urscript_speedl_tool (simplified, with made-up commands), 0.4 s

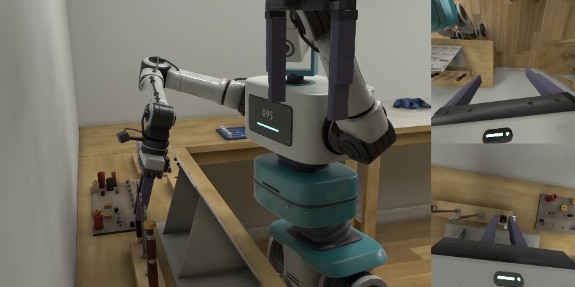R -209 514 1202, -26 96 -7, -25 0 97, 29. L 116 127 660, 0 100 0, 42 0 -91, 128. Base. Camera 635, -1 27 96, 100 2 0

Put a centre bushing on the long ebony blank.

right: speedl(in_tool([0.059, 0.005, -0.215, 0.00, 0.00, 0.00]), a=5)
right: rq_move(197)
left: speedl(in_tool([0.000, 0.000, 0.000, 0.00, 0.00, 0.00]), a=5)
left: rq_move(0)
set_base([0.000, 0.000, 0.000])
